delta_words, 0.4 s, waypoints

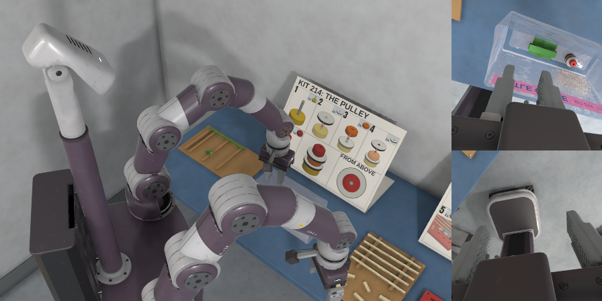R 228 1086 636, 0 100 0, 23 0 -97, 94. L 146 1162 1058, 0 100 0, 84 0 -55, 31. Base. Camera 1319, 0 70 71, 100 0 0

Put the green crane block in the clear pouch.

R away 1 tipaway 0 L left 76 down 10 away 89 ccw 27 close 8 B500500500
